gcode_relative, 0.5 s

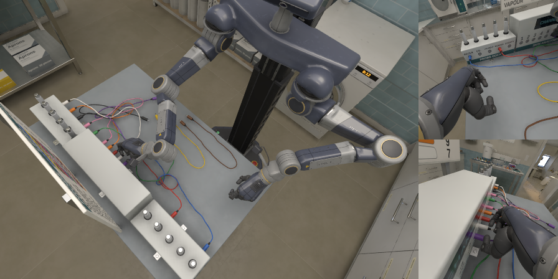R 637 -173 69, 43 -18 -88, -7 -98 17, 11, tips 17 29 107, 17 67 108, 7 43 72, -10 40 62, -22 40 56. L 421 226 99, 5 -42 -91, -99 -12 0, 14, tips 17 -27 106, 18 -67 108, 7 -44 74, -10 -40 66, -21 -39 60. Base. Camera 745 275 982, -40 -26 -88, -68 73 10

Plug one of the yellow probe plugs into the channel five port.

T1 G91 G1 X-62.8 Y-74.3 Z21.2 A3.2 B0.5 C19.0 S9.8
T1 M100 (index) -0.1 -1.1 0.2
T1 M100 (ring) 0.1 0.1 2.9
T1 M100 (little) -0.1 -0.6 1.3
T2 G91 G1 X-11.6 Y-115.6 Z-19.5 A0.0 B0.3 C-18.3 S14.1
